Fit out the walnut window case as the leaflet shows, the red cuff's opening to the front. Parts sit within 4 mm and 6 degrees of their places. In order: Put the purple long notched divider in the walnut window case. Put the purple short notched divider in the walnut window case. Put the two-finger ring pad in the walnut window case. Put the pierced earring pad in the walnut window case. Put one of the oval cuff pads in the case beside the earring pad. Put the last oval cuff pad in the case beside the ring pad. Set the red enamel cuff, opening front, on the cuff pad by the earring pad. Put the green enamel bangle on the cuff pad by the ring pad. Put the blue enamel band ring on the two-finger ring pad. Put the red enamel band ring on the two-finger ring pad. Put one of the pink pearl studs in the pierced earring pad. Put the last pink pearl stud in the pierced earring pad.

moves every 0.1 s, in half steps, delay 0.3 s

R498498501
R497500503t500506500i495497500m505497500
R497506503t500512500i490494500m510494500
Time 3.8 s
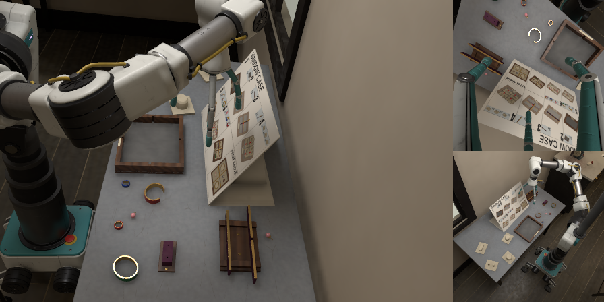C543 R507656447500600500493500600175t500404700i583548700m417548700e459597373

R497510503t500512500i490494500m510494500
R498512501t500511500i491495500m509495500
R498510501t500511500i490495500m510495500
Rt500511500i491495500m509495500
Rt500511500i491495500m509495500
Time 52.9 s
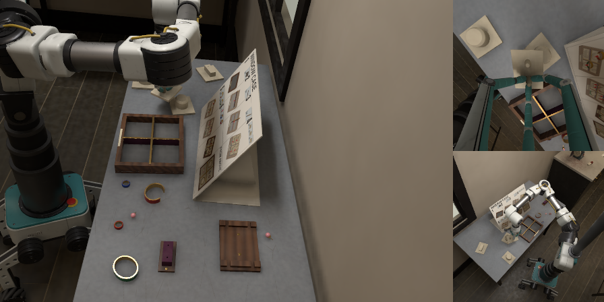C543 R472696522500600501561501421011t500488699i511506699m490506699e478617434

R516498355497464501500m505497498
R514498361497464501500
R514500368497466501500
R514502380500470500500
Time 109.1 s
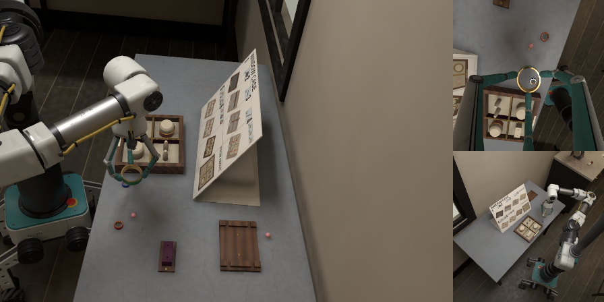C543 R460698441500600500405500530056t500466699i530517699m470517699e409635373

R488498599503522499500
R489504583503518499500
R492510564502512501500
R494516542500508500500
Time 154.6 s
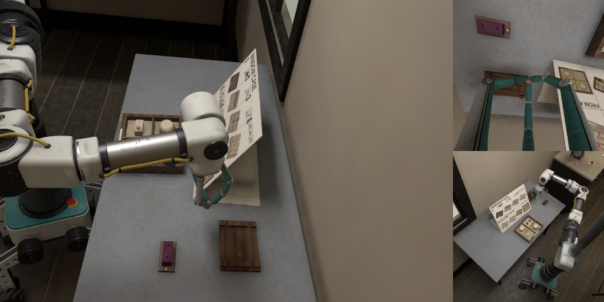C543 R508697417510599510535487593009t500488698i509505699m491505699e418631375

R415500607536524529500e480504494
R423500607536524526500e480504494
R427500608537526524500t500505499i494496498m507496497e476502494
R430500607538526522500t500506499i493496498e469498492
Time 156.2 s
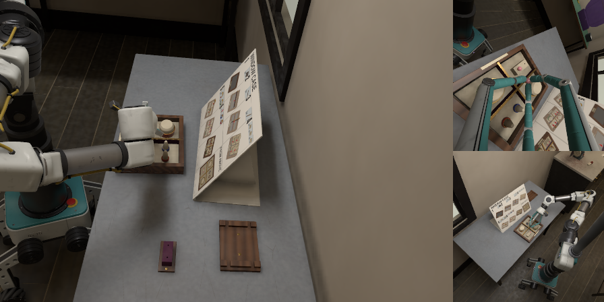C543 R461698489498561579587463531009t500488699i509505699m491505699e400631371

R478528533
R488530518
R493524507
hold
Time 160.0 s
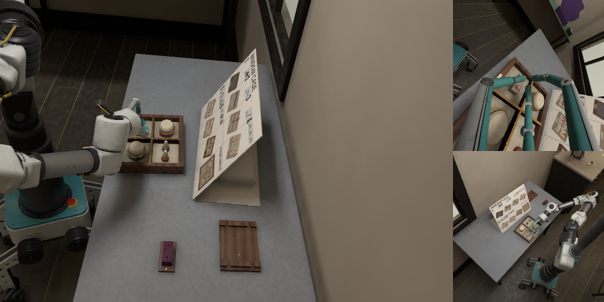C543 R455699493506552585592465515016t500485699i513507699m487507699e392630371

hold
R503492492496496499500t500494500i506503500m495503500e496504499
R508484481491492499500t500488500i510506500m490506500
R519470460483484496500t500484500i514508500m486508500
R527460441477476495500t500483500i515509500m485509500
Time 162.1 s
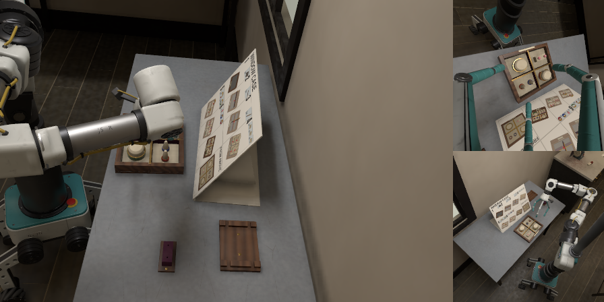C543 R467679458484583553570472566119t500434699i557533699m443533700e403626372

hold
hold
hold
hold
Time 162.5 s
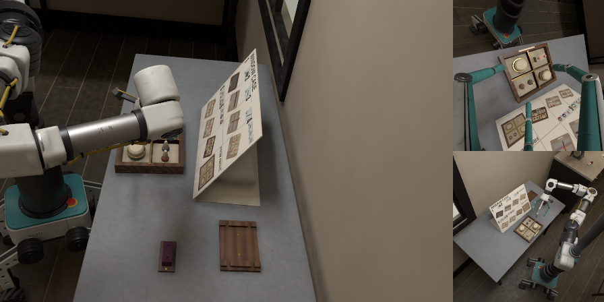C543 R467679458484583553570472566119t500434699i557533699m443533700e403626372

hold
hold
hold
hold
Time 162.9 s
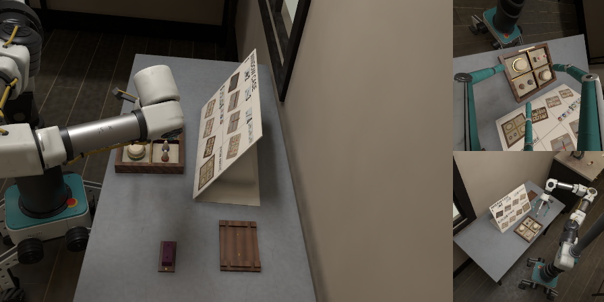C543 R467679458484583553570472566119t500434699i557533699m443533700e403626372

done
